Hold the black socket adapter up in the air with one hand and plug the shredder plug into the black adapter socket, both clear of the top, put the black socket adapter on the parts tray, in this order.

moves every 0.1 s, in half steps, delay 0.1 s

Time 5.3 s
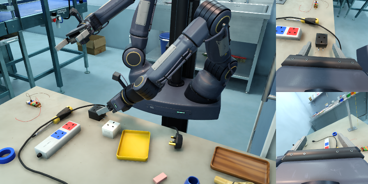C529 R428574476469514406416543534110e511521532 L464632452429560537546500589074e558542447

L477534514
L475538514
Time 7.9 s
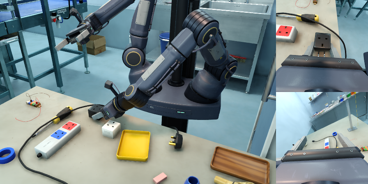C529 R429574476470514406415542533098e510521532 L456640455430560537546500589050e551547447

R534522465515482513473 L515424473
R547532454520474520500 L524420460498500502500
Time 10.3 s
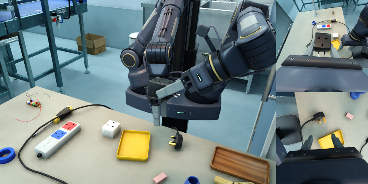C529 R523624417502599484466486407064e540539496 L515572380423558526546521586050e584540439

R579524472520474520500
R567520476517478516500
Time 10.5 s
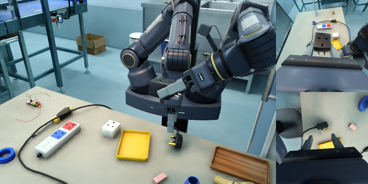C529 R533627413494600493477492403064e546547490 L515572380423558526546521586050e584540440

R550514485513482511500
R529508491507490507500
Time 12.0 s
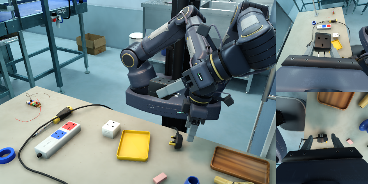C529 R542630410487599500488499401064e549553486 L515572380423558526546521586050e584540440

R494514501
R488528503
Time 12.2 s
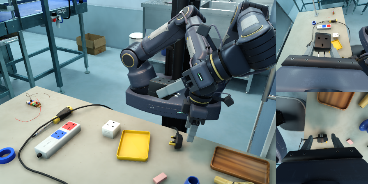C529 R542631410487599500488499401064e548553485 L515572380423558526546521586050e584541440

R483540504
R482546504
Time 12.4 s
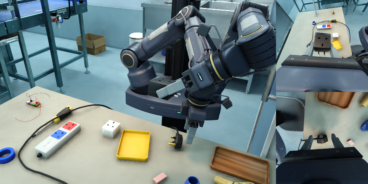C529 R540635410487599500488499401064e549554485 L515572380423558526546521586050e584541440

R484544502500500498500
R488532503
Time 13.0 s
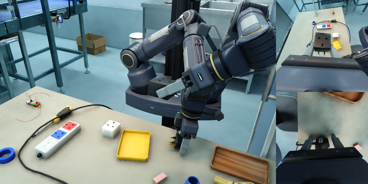C529 R537644410488599501488499401064e549556482 L515572380423558526546521586050e584540440

R500498502500500500460
R500498502500500500460
R498498502500500500460
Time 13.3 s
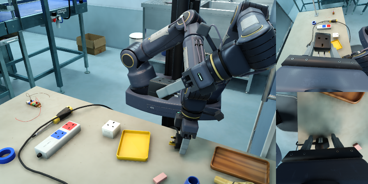C529 R537644410488599501488499401064e549556482 L515572380423558526546521586050e584540440

hold
R498498502500500500460
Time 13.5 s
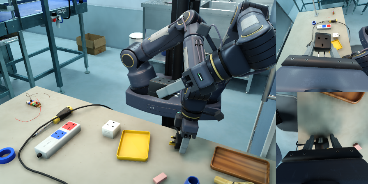C529 R537644410488599501488499401043e549556482 L515572380423558526546521586050e584540440

R500498502500500500460
R500498502500500500490
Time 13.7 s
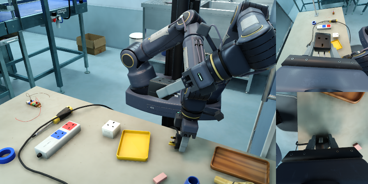C529 R537644410488599501488500401042e549556482 L515572380423558526546521586050e584540440

R500498502498500500490
R500500502498500500490
hold
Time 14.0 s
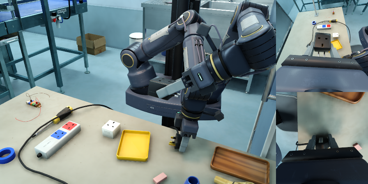C529 R537644410488599500488499401042e549556482 L515572380423558527546521586050e584540440

hold
hold
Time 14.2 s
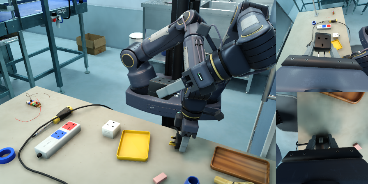C529 R537644410487599500488499401042e550556482 L515572380423558526546521586050e584540440

hold
R496490504 L498498504496500502500
R493476505 L495498506492502501500
R489452507500498498500 L493496507488506503500
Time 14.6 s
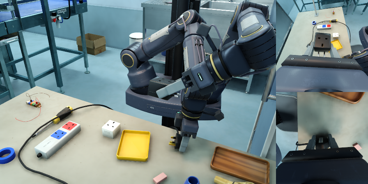C529 R537643410488599500488499401042e549555483 L515572381423558526546523586050e585540440

R485430509500494498500 L491496509483508504500
R483416514498488496500 L489498513477510506500
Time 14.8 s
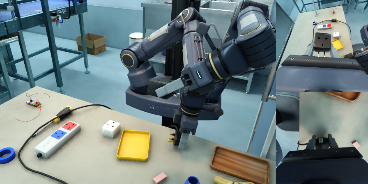C529 R536639410488599500489499401042e548553484 L514572381423559525547526584050e585539441

R480410520495482491500e458438536 L488498517473510507500
R479416526493476485500 L490498519471512509500
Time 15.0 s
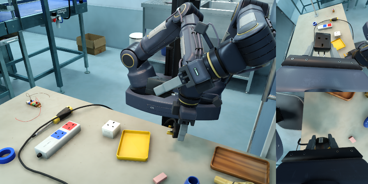C529 R534628412490600499495498400042e543545490 L513572382422559522550536579050e586537444

R481428528494470483500 L490502521471512509500
R483434530494466483500 L492504521471512509500
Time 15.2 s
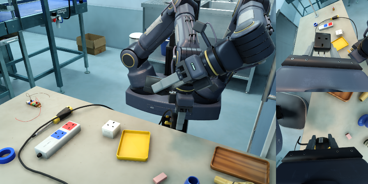C529 R532621414495600496501496400042e540541492 L512572384421558520551544574050e587536445

R485440531494466483500 L494504523471512509500
R485442531494466483500 L493508525471512507500
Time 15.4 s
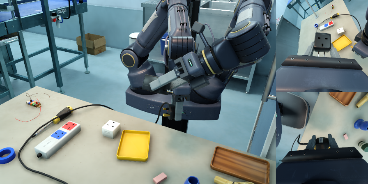C529 R530612418504600493517492402042e530532499 L511573386420557517553556564050e590533449

R485444529494468483500 L495510530471512507500
R485442531494468483500 L497512532471512509500
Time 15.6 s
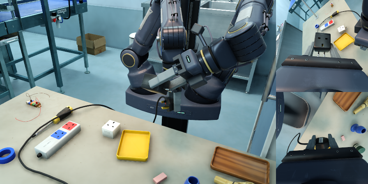C529 R529606421511599491528488405042e524528503 L510574389419557514554563555050e592531452

R485440533494466483500e426466533 L499512532471512509500
R487442531494466483500 L499514534471512507500
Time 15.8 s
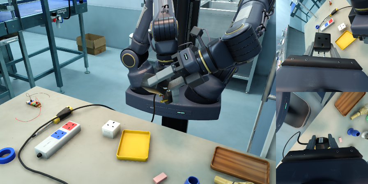C529 R528602423517598490536484408042e520526505 L510575391418556512554569548050e594530453

R485442531494466481500 L498518536471512507500
R485442533494466481500 L502520538471512509500
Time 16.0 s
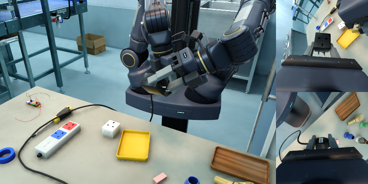C529 R526594427527596491549478416042e509521510 L510577396416554509554577534050e598528457

R487442531494468483500 L504520541471512509500
R489446529493468485500 L504522543471512509500
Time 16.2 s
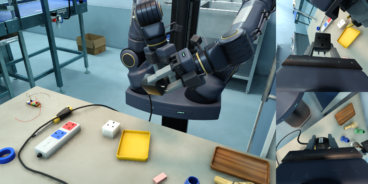C529 R524588430534594492558472423042e502520513 L510579400415552507552582523050e601527460

R492456521493472485500 L504524541473512507500
R495474506495478487500 L506522537477512506500
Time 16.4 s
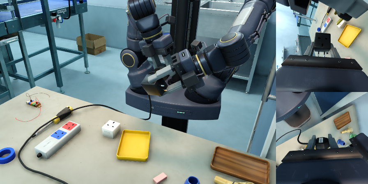C529 R523582433540591494564467431042e498520515 L510582404413550506550586512050e603527463

R503494490497486492500 L505518533481510506500
R510510481e527506470 L504514522485506505500
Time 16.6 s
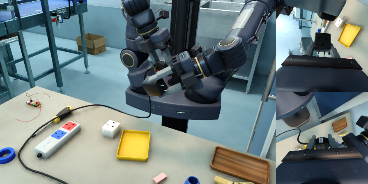C529 R523580433545589496568463436042e497520513 L511584408413548505549587503050e605526464

R510516475500498500500 L502506516492504501500
R510514481
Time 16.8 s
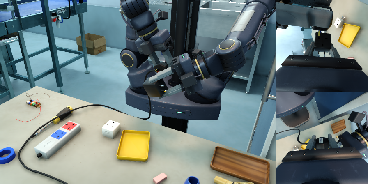C529 R524582430545589496568462437042e501521509 L511586410412547504547588498050e606526465

R505510488e520506484
R502504496e515504491
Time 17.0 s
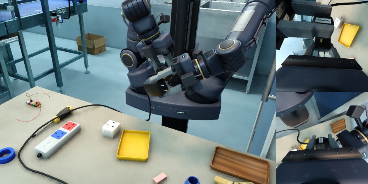C529 R525583428545589497569463437042e502521508 L512586410412548505547588497050e606526465

hold
L500500502498500502500
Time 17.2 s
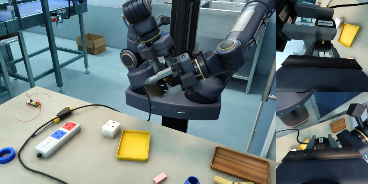C529 R525584428545589496568463437042e504521507 L511586410412548505548588497050e606526465

hold
hold
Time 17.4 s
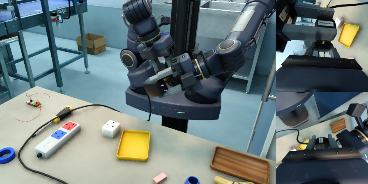C529 R525584428545589496568463437042e504521507 L511586410412547505547588497050e606526465

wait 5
R498500500
R496500496
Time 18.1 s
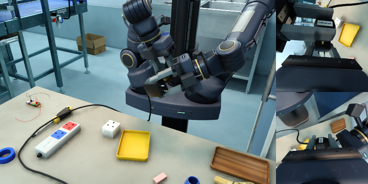C529 R525584428545589496568463437042e504521507 L511586410412547505547588497050e606526465

R497502494500500498500
R495502491
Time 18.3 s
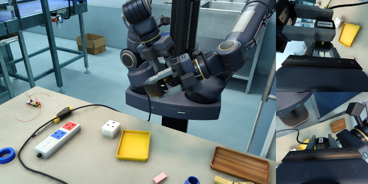C529 R525584427545589496568462437042e504522506 L511586410412547505547588496050e606526465

R493502491 L502498504
R493502491
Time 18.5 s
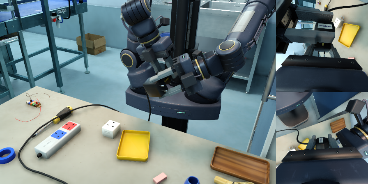C529 R524585426546589496568462437042e504522505 L511586410412547505547588497050e606526465

R493502493 L502496504502500500500
R493502493500502502500e513504489 L499496506502502500500
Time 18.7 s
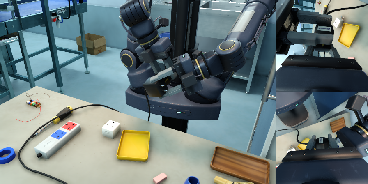C529 R523585424546589497568462437042e504522504 L512586410412547504547588497050e606526465

R491504491498502502500e519506488 L501496506
R491504491e517506488 L503496508
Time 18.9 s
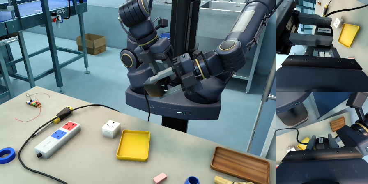C529 R523585424546589496568462437042e507523503 L512586410412547505547588497050e606526465

R489504491498502502500 L503496510502504500500
R487504489 L503494512
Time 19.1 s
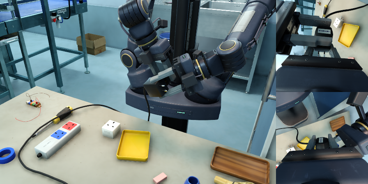C529 R523585423546589496568462437042e507523502 L512586410412547504547588497050e606526465

R485506485498502504500 L505494515502506500500
R485506485 L504494517
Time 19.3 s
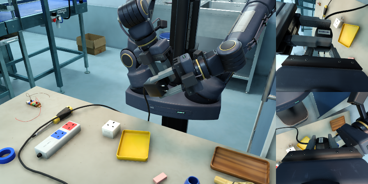C529 R522586422546589496568462438042e508524501 L512586410412547505547588497050e606526465

R483506484496504504500 L506492519504506500500
R480506482 L506492523504508500500
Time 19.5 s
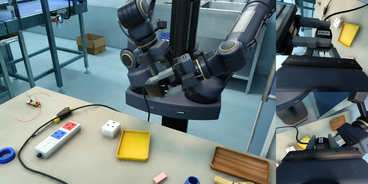C529 R522586422546589496568462438042e508524501 L512586410412547505547588497050e606526465

R480506480495504506500 L506492525504510500500
R480506482 L506492523
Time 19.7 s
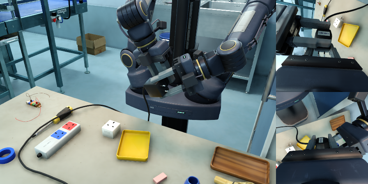C529 R521586421546589496568462438042e508524500 L512586410412547505547588497050e606526465

R482506482 L506492525
L506492525
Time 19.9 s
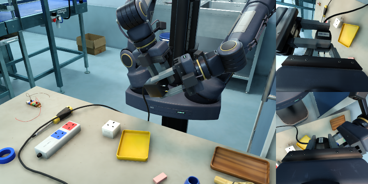C529 R521586421546589496569462438042e508524500 L512586410412547506547588497050e606526465

R483504486 L506492523
R487502491498506504500 L502492520502504500500
R490500495498504502500 L499494514502502500500
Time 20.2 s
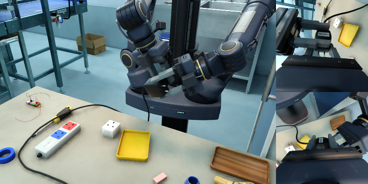C529 R521586421546589496569462438042e508524500 L512586410412547506547588497050e606526464

R494498499500504500500 L497496508500498500500
R498498504502504498500 L496498504498496500500
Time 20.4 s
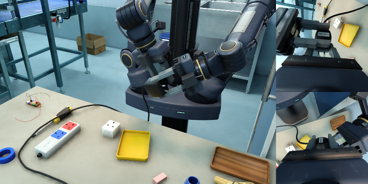C529 R521586421546589496569462438042e508524500 L512586410412547506547588497050e606526464

R502496504 L496498500
R504496504
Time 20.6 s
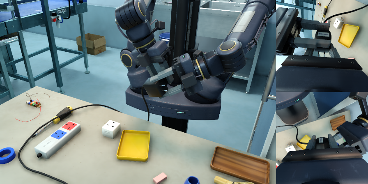C529 R521586421546589497569462438042e508524500 L512586410412547506547588497050e606526464

L498500498498494500500
L498500498
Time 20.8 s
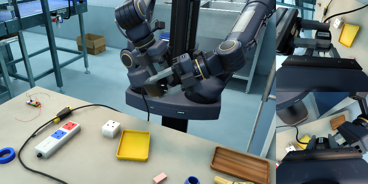C529 R521586421546589496568462438042e508524500 L512586410412547506547588497050e606526465

hold
L498500498498496500500
